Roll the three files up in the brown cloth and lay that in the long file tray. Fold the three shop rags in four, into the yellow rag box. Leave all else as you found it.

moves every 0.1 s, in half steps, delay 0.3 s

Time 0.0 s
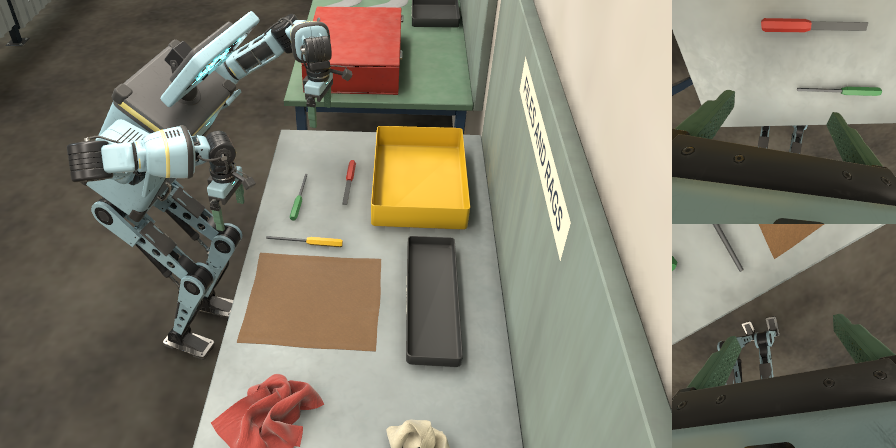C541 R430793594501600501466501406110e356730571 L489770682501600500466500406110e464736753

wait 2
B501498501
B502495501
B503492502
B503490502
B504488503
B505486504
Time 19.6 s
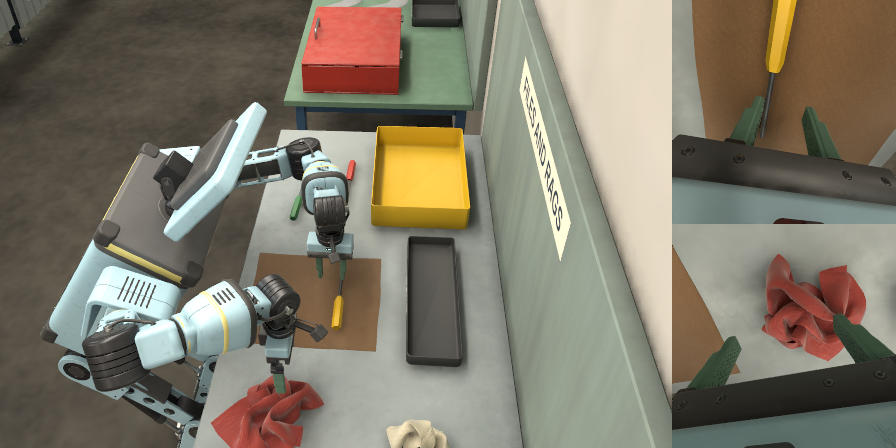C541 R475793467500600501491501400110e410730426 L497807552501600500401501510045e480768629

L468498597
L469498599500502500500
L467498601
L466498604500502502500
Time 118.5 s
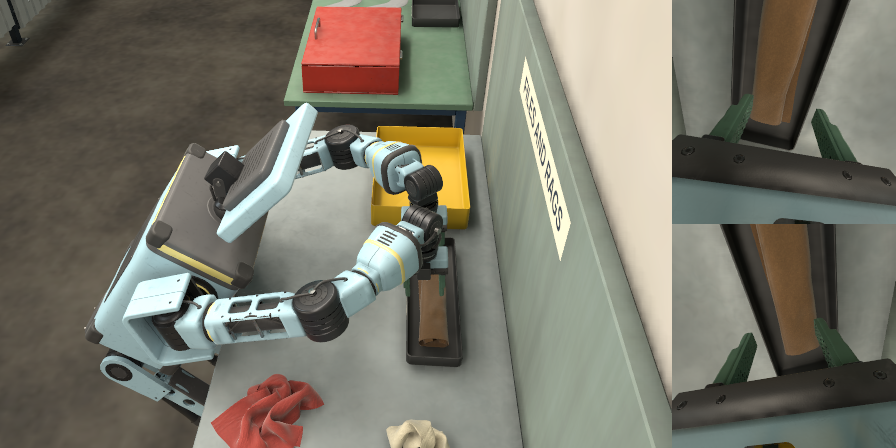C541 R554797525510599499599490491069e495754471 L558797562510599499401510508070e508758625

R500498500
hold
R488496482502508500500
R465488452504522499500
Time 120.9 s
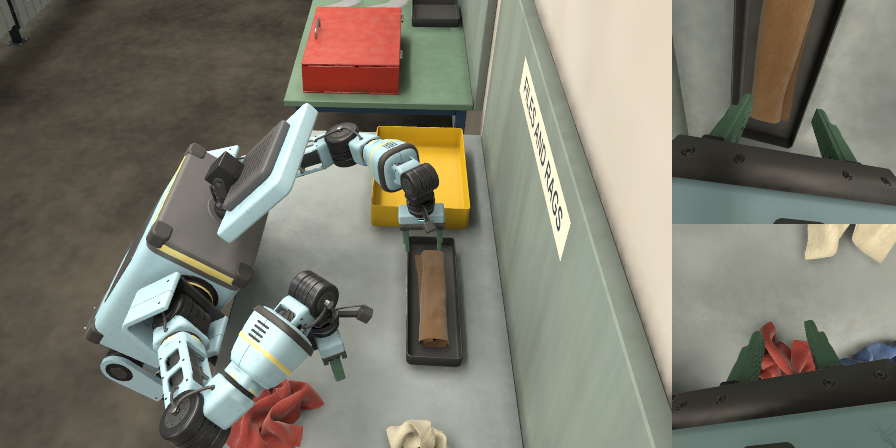C541 R500779452517599500522497402043e436762409 L557797562511599499401511509070e508758625

R470490457502522500500e460504495
R485496477502512500500e469498497
hold
hold
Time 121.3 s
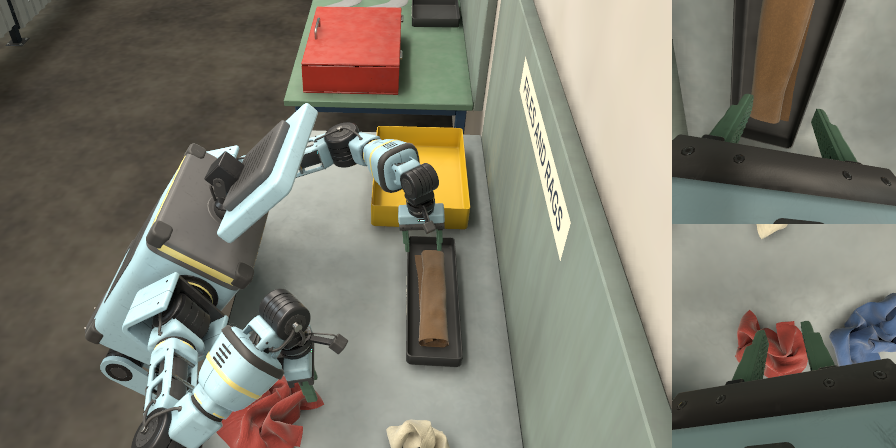C541 R489776438518598499498499400040e425766406 L557797562511599499401511509070e508758625

hold
R500500500
R508502498500500500512
R537508490501500504500
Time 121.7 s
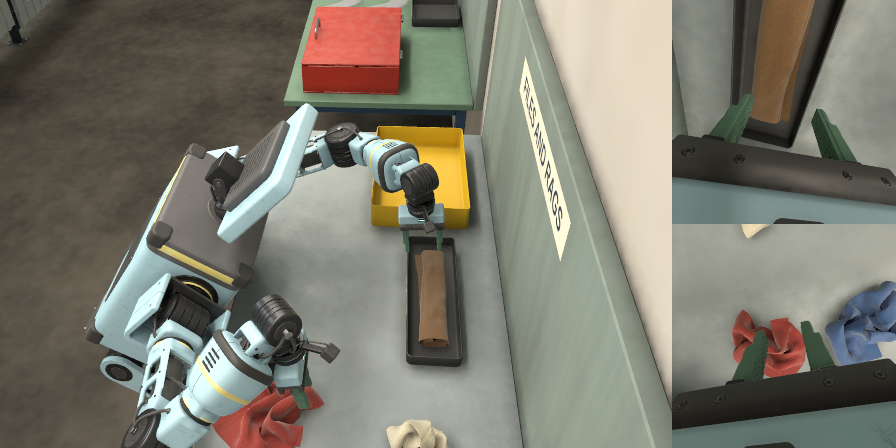C541 R488775437518598499495500400040e424766406 L557797562511599499401511509070e508758625

R566514483500502508518e549490508
R578516483500502508500e562494511
R580518482500502508512
R580516480499502506500
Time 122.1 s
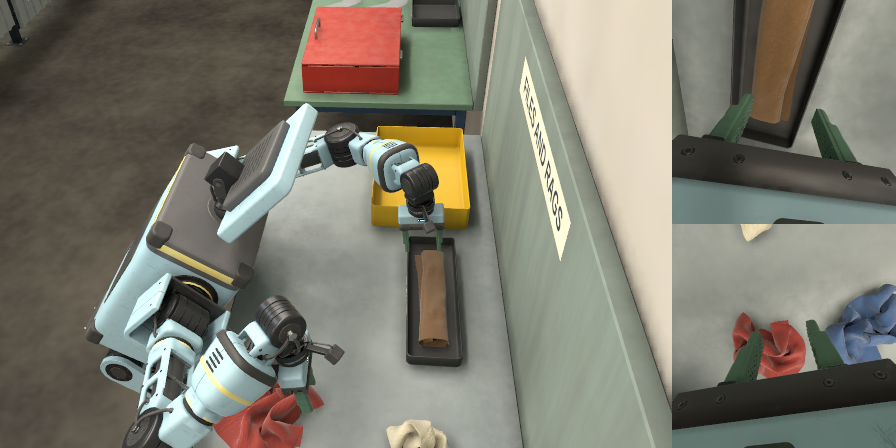C541 R493776435516599499495500400059e429764407 L557797562511599499401511509070e508758625

R580514480501502506511
R580514480501500506500
R578516481499500506512
R578516481499502506500
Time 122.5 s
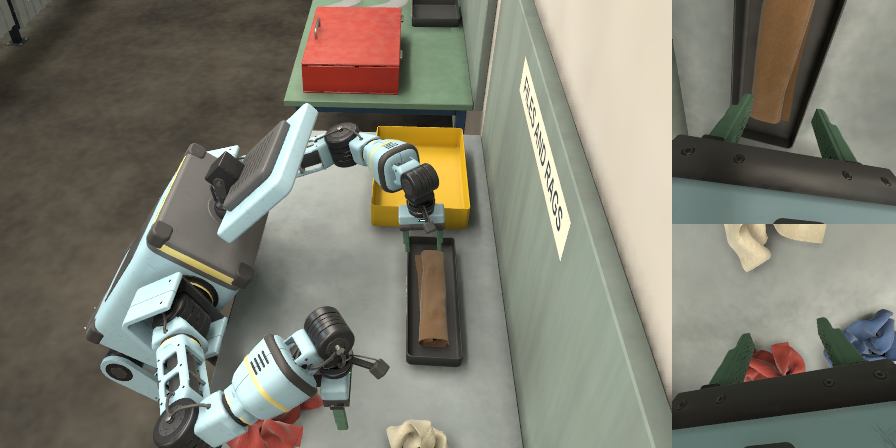C541 R511780431509600499493500400082e443762411 L557797562511599499401511509070e508758625

R580514480499502506511e569480542
R582514480499502506500
R572512482499502506500
R543508489
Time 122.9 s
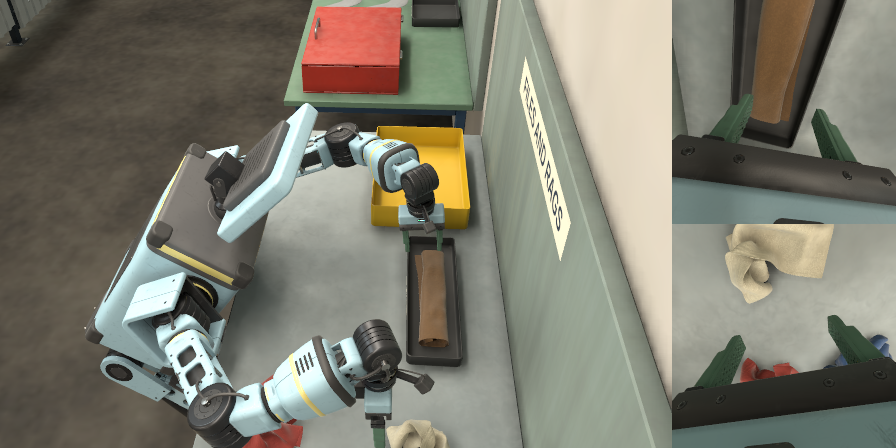C541 R528784426503600500492501400105e458759418 L557797562511599499401511509070e508758625

hold
R500496498
hold
hold
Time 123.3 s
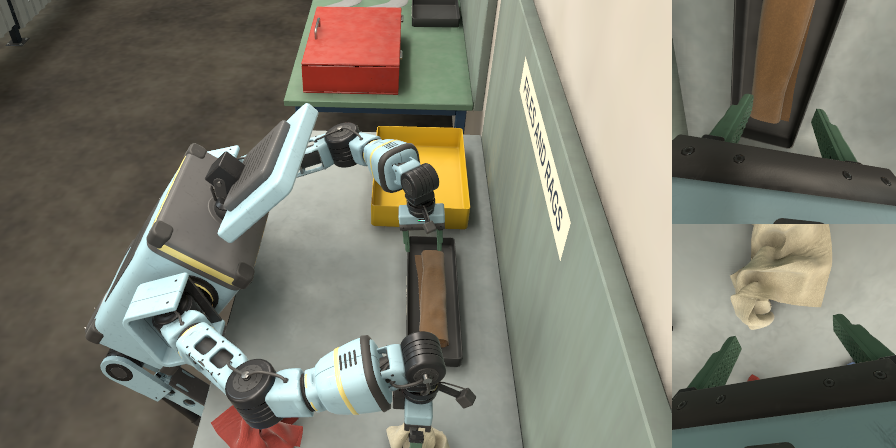C541 R540786423499600501491501400110e468757426 L558797562511599499401511509070e508758625

R500502500500498500491
R498510492500484500500
R497520486500470500484
R495526485500466500500
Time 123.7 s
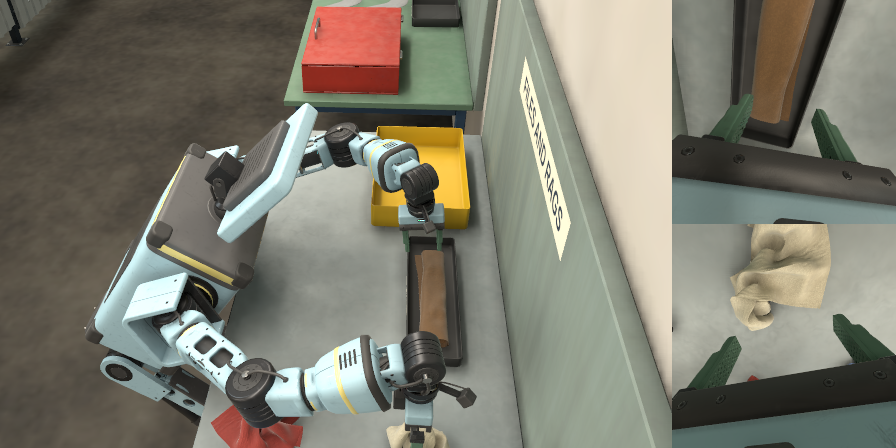C541 R540786423500600500491500400110e468757426 L557797562511599499401511509070e508758625

R494526483500466500491
R496526482500466500500
R497526484500464500491
R495526485500464500500
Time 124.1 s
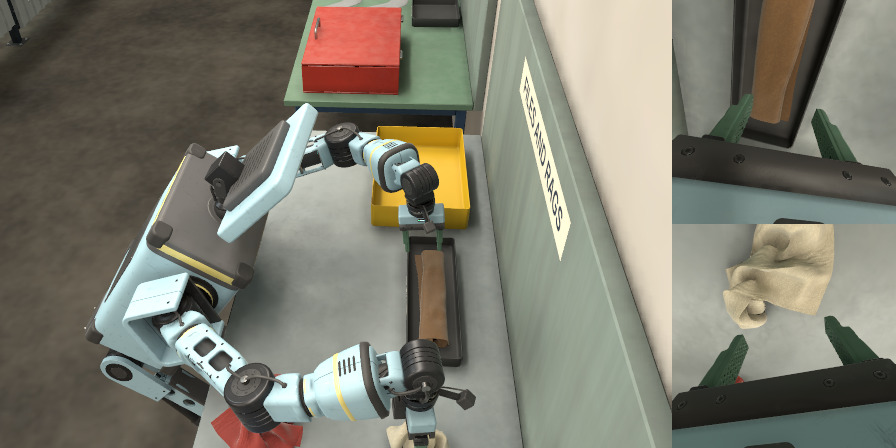C541 R539790420500600500513500401085e466760423 L557797562511599499401511509070e508758625

R495526485500464500491e490508490
R496526482500466500500e490504492
R496524482500466500491
R495526485500464500500
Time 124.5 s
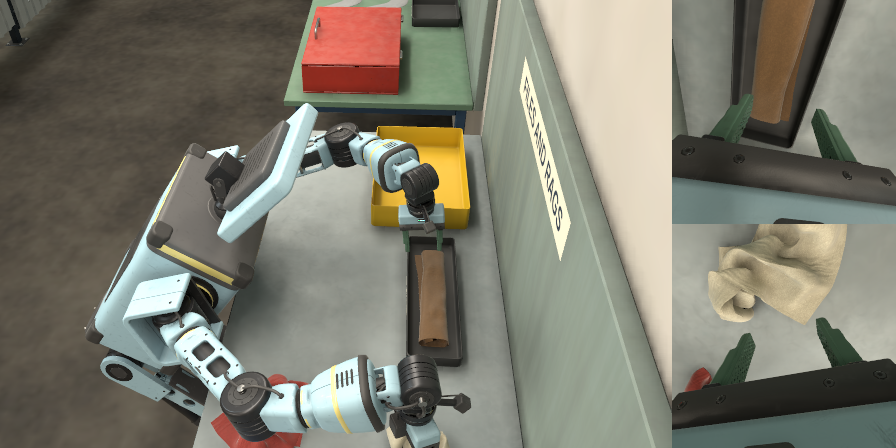C541 R538796417500600500539500408067e464763421 L557797562511599499401511509070e508758625

R495526485500464500491
R497524484500466502500
R497526484500466502491
R497526484500466500500
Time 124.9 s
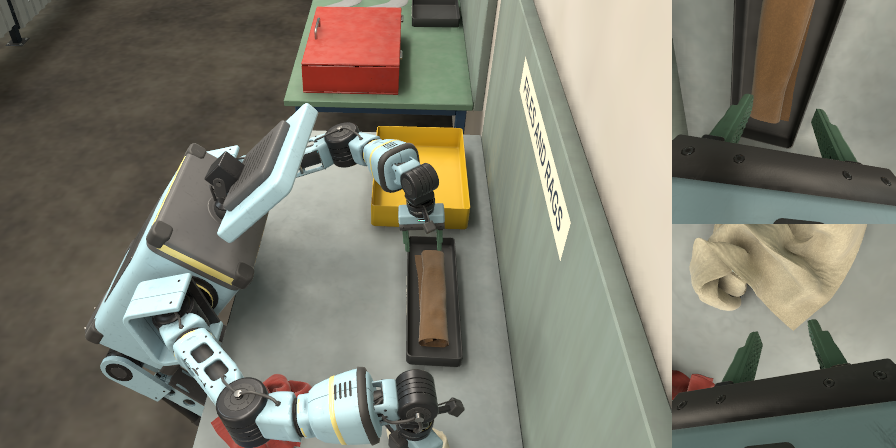C541 R537802413500600500562500422049e462765419 L557797562511599499401511509070e508758625

R494526483500464500491
R494526483500464500500
R497524484500468500500
R498514492500480500500
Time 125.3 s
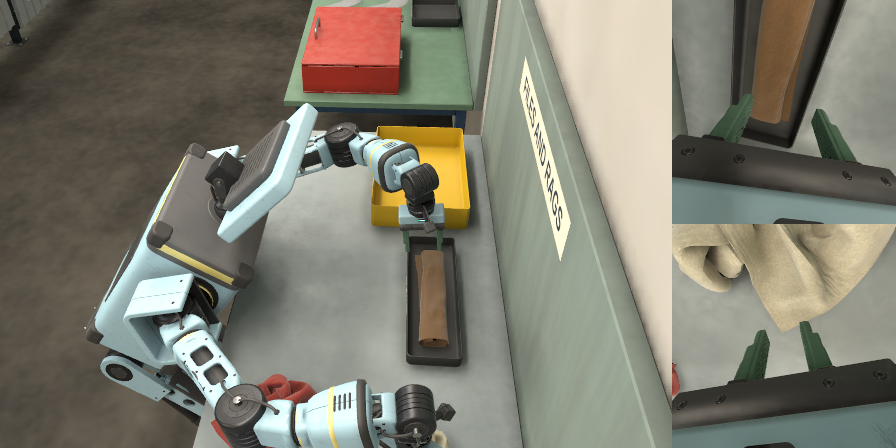C541 R536808410500600500581500441031e461768418 L557797562511599499401511509070e508758625

hold
hold
R500520500
R500540498
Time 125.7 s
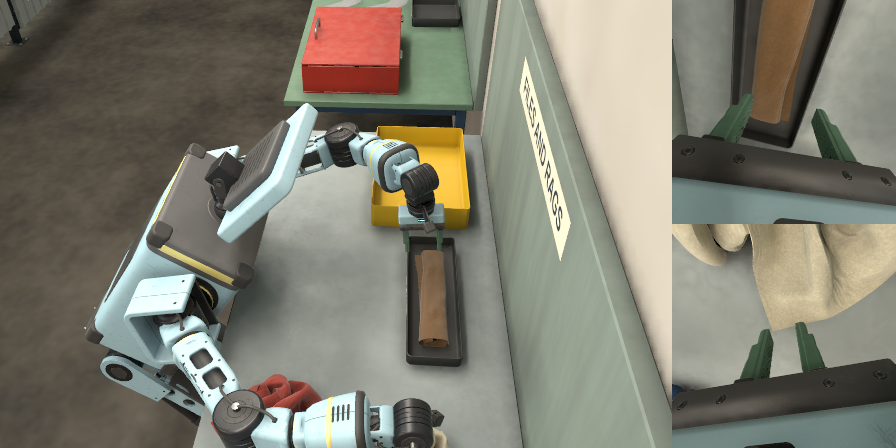C541 R536812407500600500591500458028e460770417 L557797562511599499401511509070e508758625

R500544498e492510493
R500532498
R498522500
R500516500
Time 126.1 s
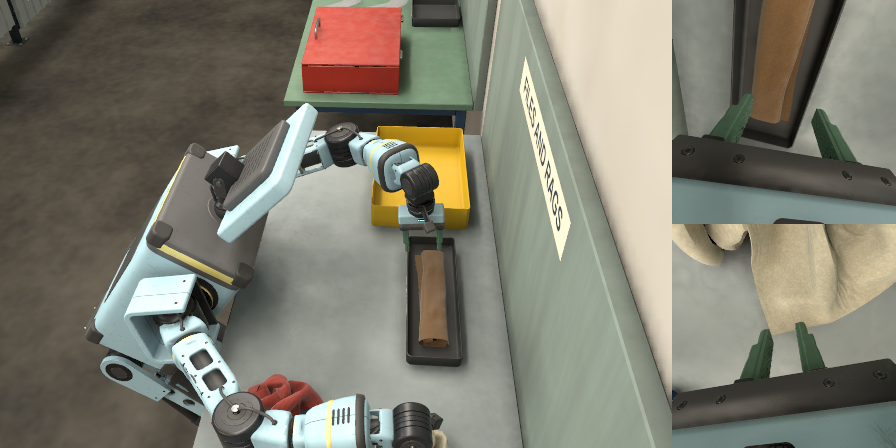C541 R535817407499600500591500458028e460772417 L557797562511599499401511509070e508758625

R500510500
R500508500
hold
hold
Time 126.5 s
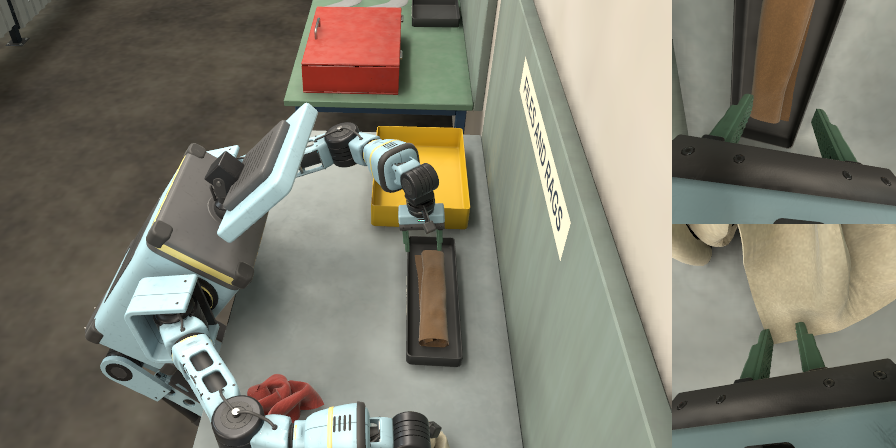C541 R535822407500600500591500458028e459773416 L557797562511599499401511509070e508758625

hold
R502504500500500500493
R506504499500500500490
R505504497500500500495
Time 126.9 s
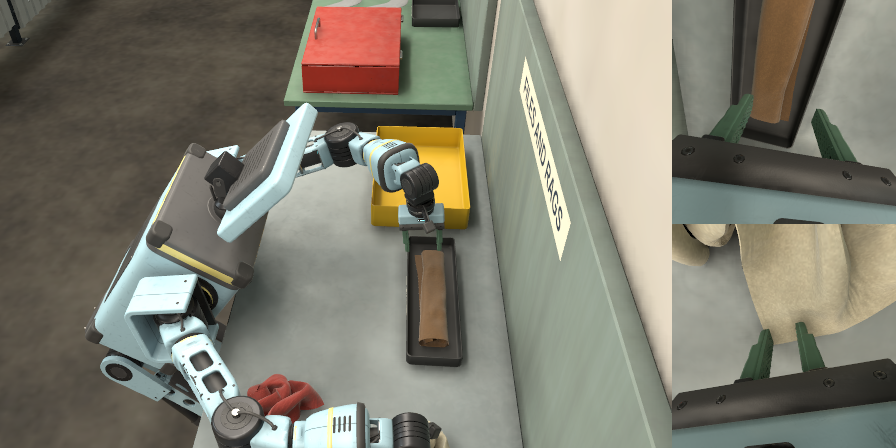C541 R535822407500600500591500458028e459773416 L557797562511599499401511509070e508758625

R505504497500500500492
R505504497
R505504497500500502494
hold
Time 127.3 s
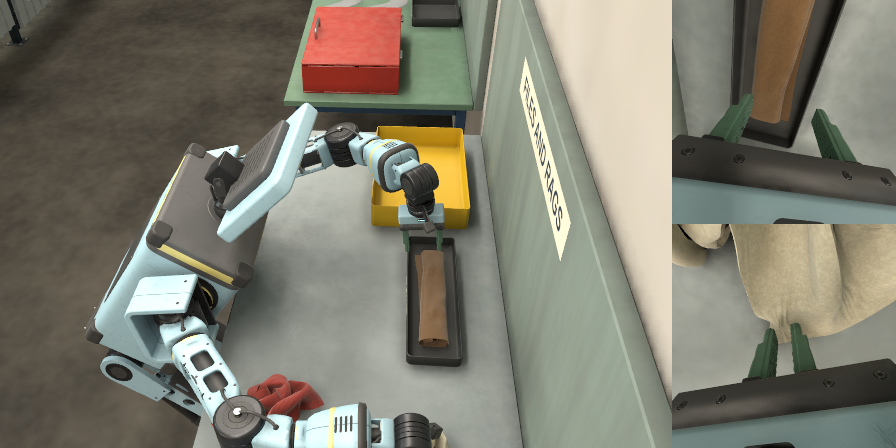C541 R536822406500600500591500458013e460773417 L557797562511599499401511509070e508758625

R502504500500500500500
R502504500
R502504498500500500495
hold
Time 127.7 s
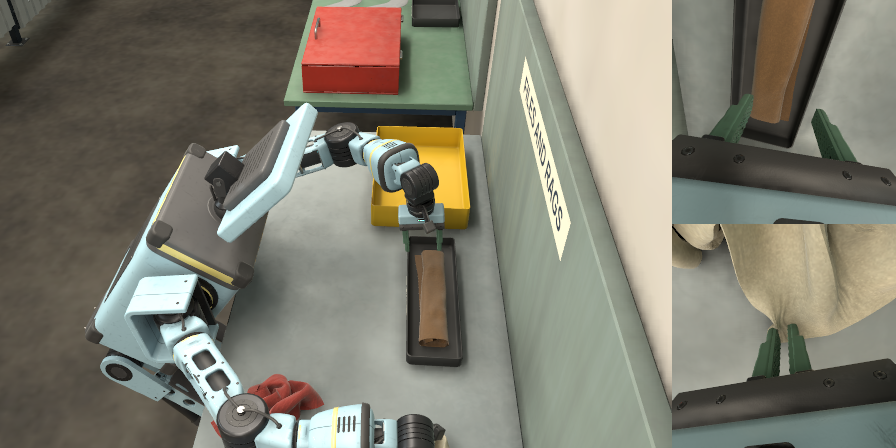C541 R537822406500600500591500458011e461773418 L557797562511599499401511509070e508758625

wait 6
R500494500
R500482500
R500476500
R502478500500500500495
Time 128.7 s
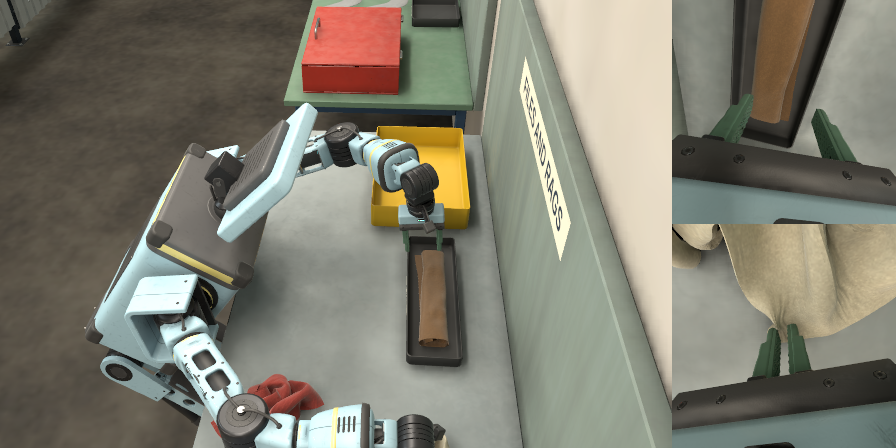C541 R537821406500600500591500458009e461773418 L557797562511599499401511509070e508758625

R500474500
R500476500
R500484500
hold
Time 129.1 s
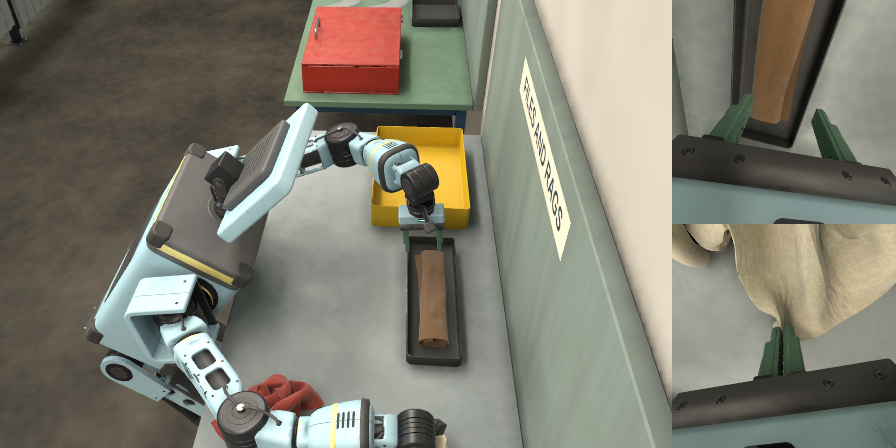C541 R537816406500600500591500458002e462771418 L557797562511599499401511509070e508758625

hold
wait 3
R500470500499498496500 L482492502498500502497
R500440502498496490500 L464484504495500507495
R499426504497494488500e489468496 L456480506493500508500
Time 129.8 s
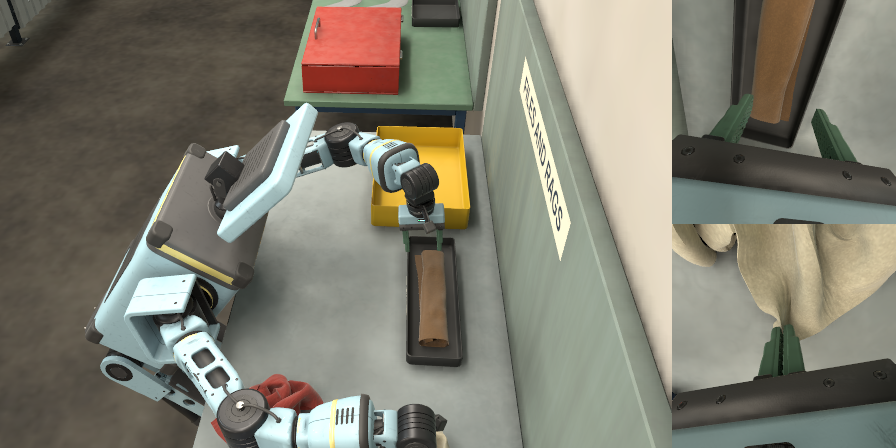C541 R537814406500600500591500458002e462770418 L557797562511599499401511509070e508758625

R499426506500494490500 L458482505495500507497
R500426508500494490500 L462482504495500507500
R500428508497494488500 L466482505493500508500e493490522
R500428510497494488500 L468484505494502510500
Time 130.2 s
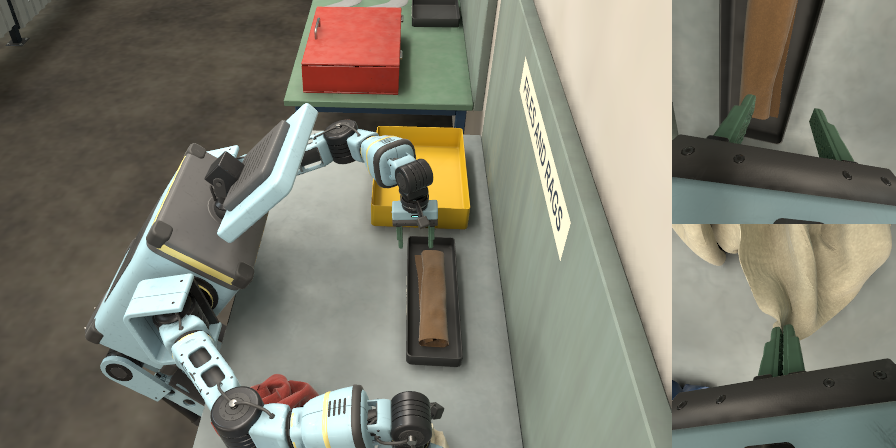C541 R537801407507600499592493461002e459765418 L550794563507600496401507508062e507757630

R499428513499494488500 L470486505493500508500
R499426515499494484500 L476486503487500505500
R500422516496492480500 L478484503478500503497
R499418523494492481500 L478484503474500504500
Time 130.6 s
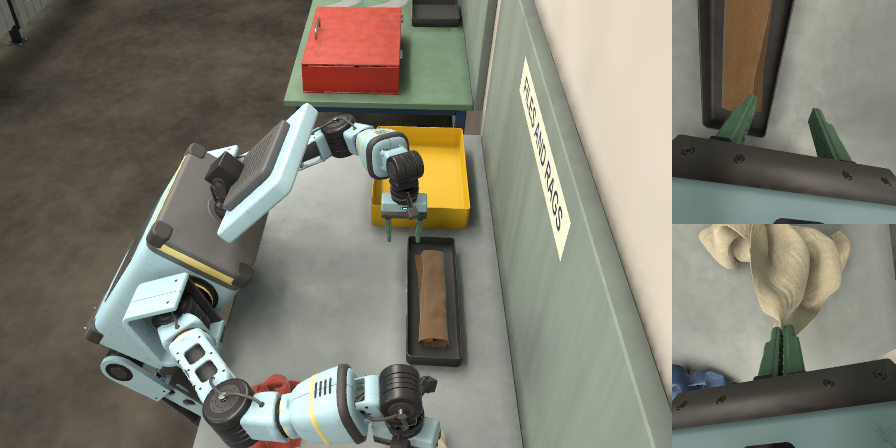C541 R537785409515599498592485465002e458759418 L543790564501600492400501509062e506756635

R498414529496494480500e484470503 L479484505474500504500
R499414533495494479500 L480484504474500502500
R498414535495492479500 L482484504474500502500
R497414542495492479500 L485484505472500502500
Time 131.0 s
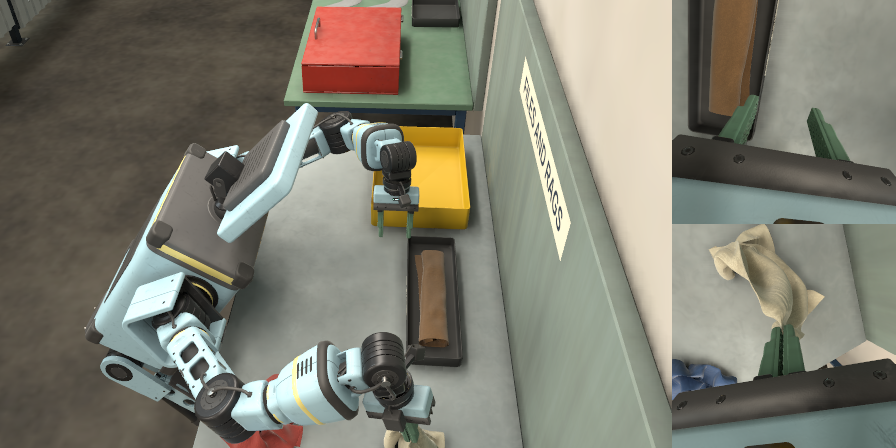C541 R537768413529596496591471471002e455754418 L538786565498597476400500509059e503759644

R496420546496494480500 L485486505472500502500
R496426548495494479500 L486486503474500502500e482518539
R496432548495492479500 L490488502474500504500e485518532
R497440550495492479500e501490506 L494490499474500504500e486524530
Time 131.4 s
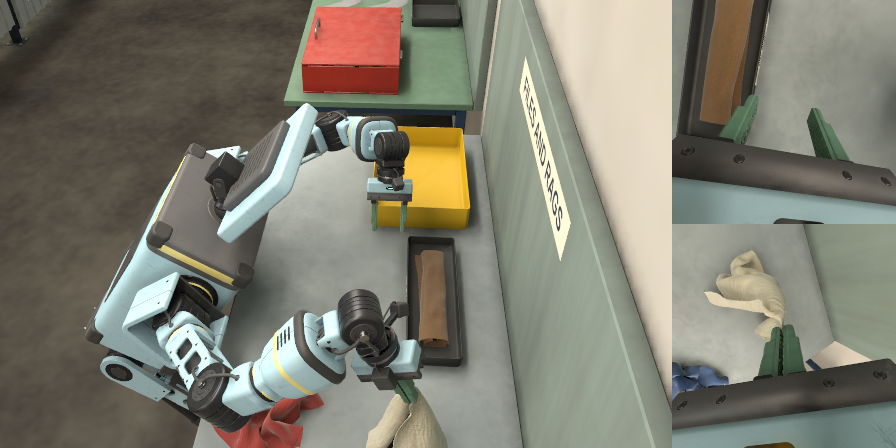C541 R536749422545589495586456477002e453748420 L534783566497590456400501508059e500765654

R497450552496494480500 L496494499476500501500
R498460554497494484500 L498496498484500501500
R494464557497496486500
R493468563497496488500e517494513
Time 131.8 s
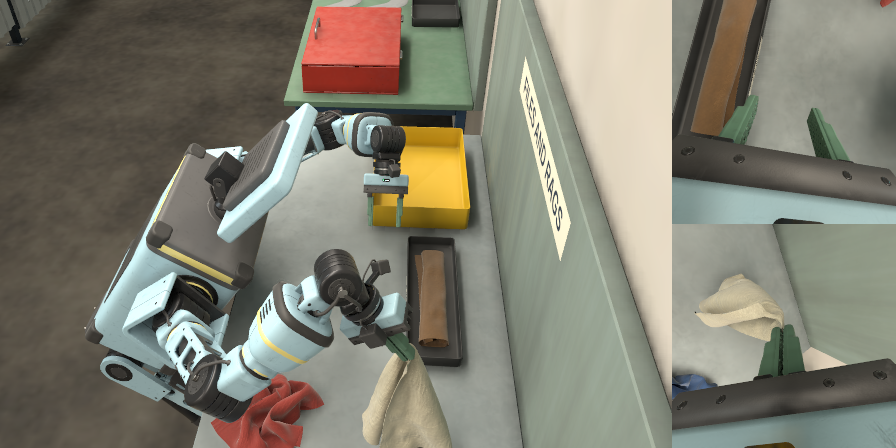C541 R536734433558581494579441483002e453746421 L532781566495580440400500508059e497769660

R494470567496496491500
R497474570496498491500
R494472577497498488500
R493474581497496488500
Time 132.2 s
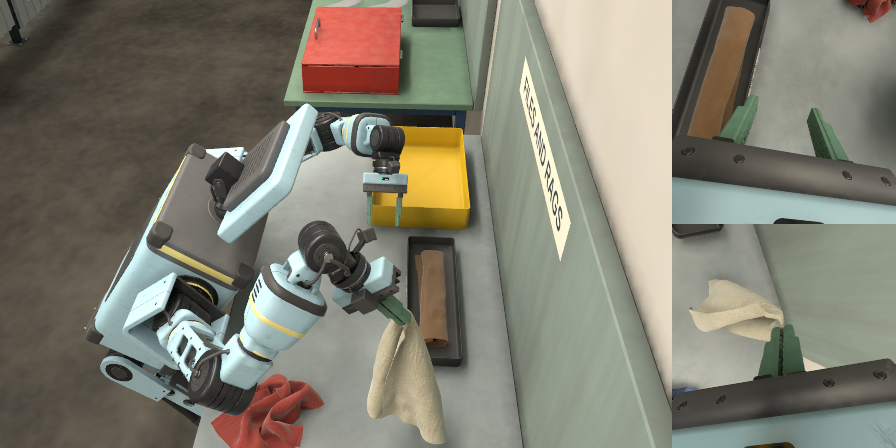C541 R534726446566575494574434487002e456743424 L531780566494576436400500508059e496770661

R494478583496496491500
R495482587496498491500e515472531
R496484591497498488500e516470533
R494488593497496488500e520474536
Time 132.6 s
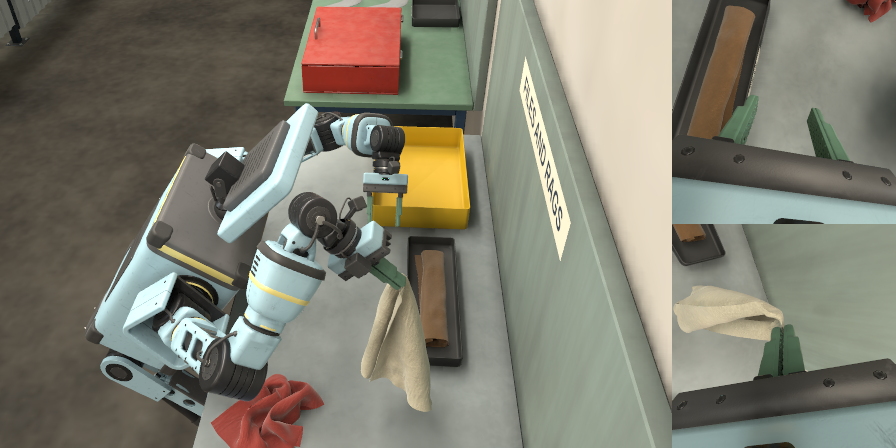C541 R533721463572569494568428491002e460739429 L531780566494576436400500508059e496770661

R495492589498496490500e521476538
R498496556499498494500
R500500518
hold
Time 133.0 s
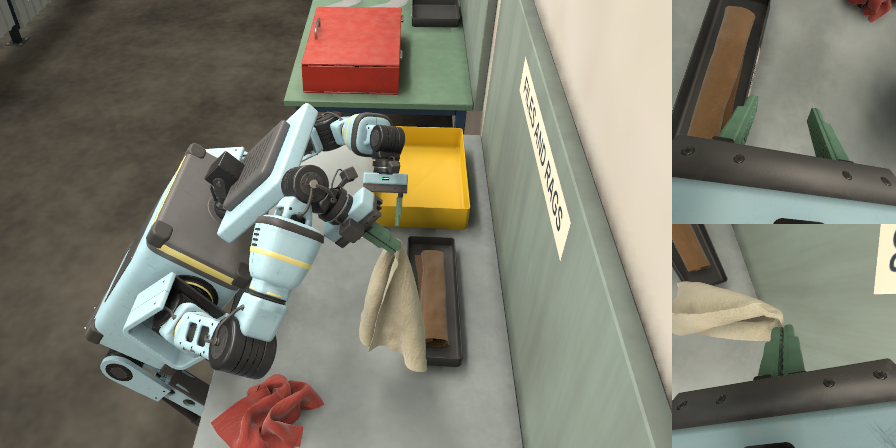C541 R532717483577563493563422494002e464733437 L531780566494576436400500508059e496770661

hold
hold
B495500500
B482499500
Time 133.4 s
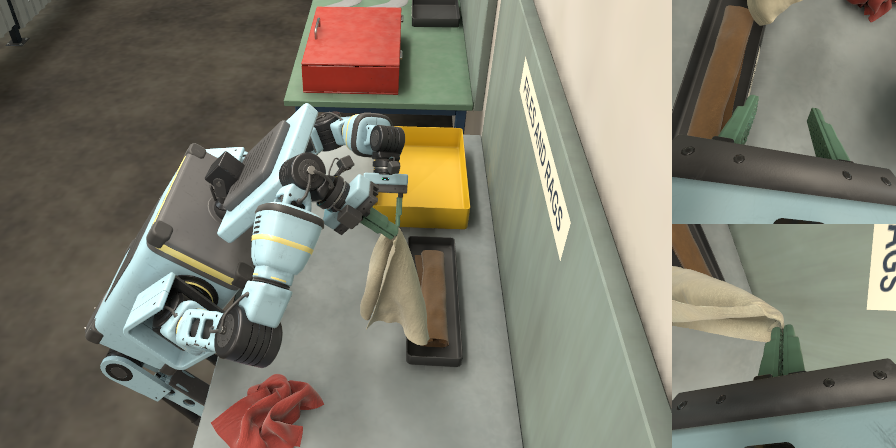C541 R532717488578562493561421494002e464733438 L531780566494577436400500508059e496770661

B466499499
B455499499
B451499499
B455498499
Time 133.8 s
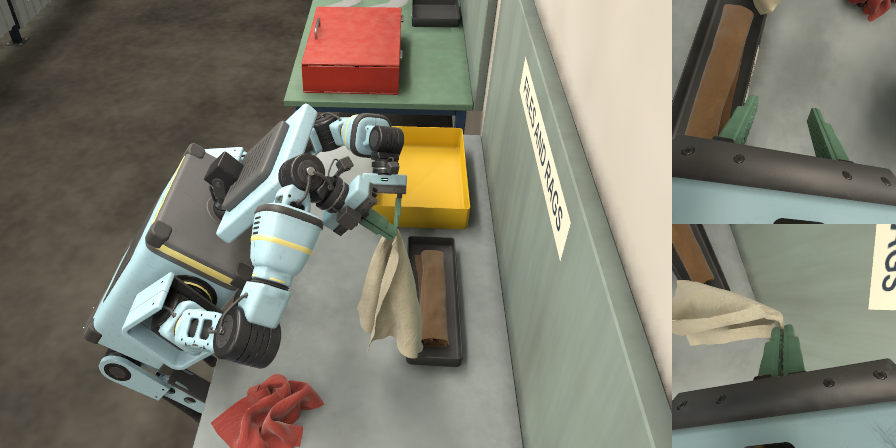C541 R529718488578562493562422494002e457733438 L528781566494576436400499508059e489770661

B466499499
B482499500
hold
hold
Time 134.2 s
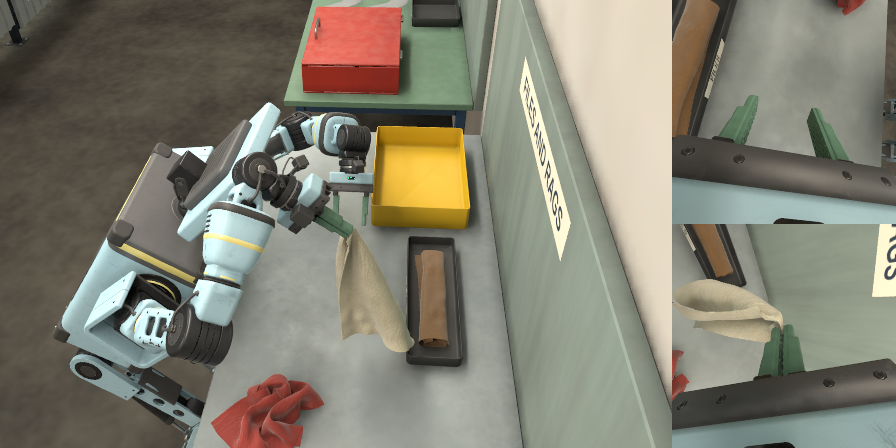C541 R506717489579561493561421494002e437733439 L506780567494576436400500509059e470770662

hold
hold
R494496501
hold
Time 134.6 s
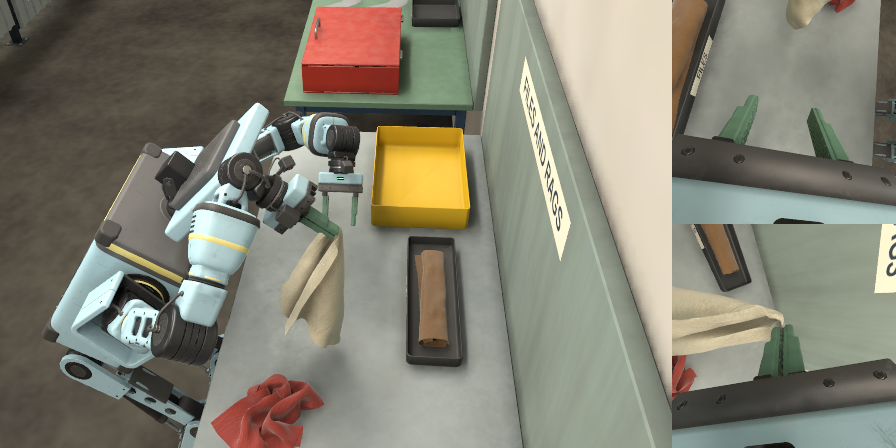C541 R505718489578562493562421494002e436733439 L504780567494576436400500509059e469770662

hold
hold
hold
hold
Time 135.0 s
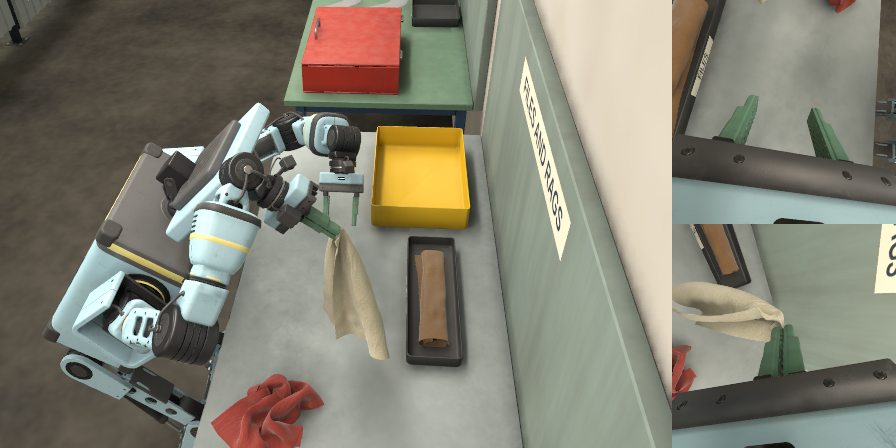C541 R504717489578562493561421494002e436733439 L504780567494576436400500509059e469770662

hold
hold
hold
hold
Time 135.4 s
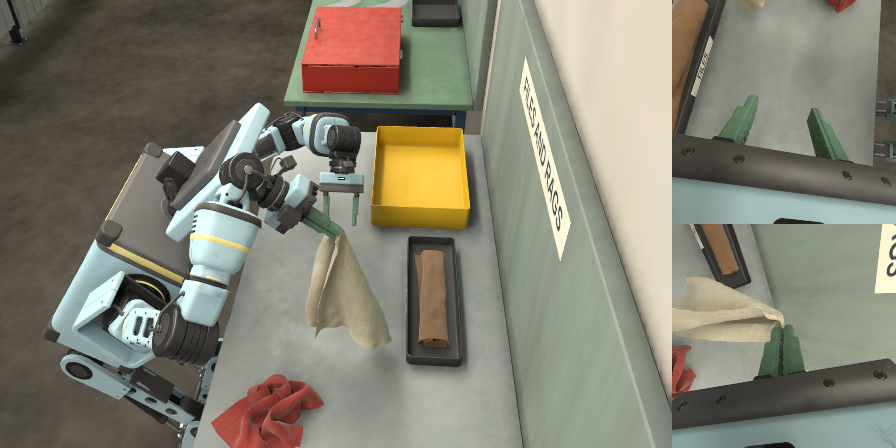C541 R504717489578562493561421494002e436733439 L504780567494576436400500509059e469770662

hold
hold
hold
hold
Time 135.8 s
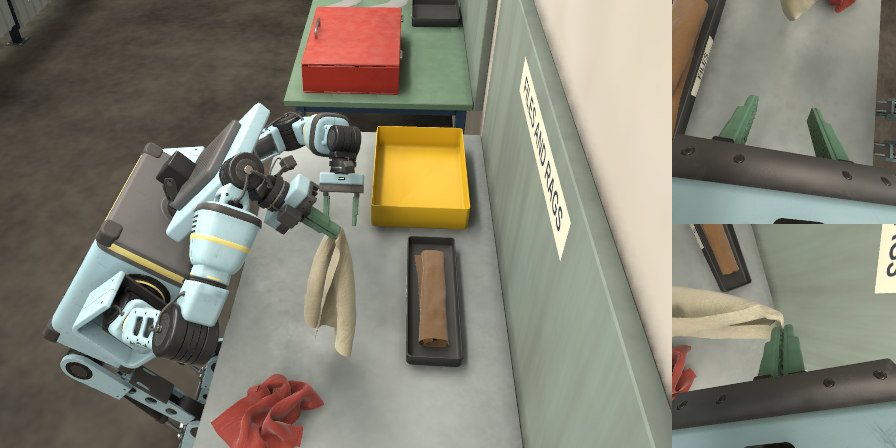C541 R504717489578562493561421494002e436733439 L504780567494576436400500509059e469770662

hold
hold
hold
hold
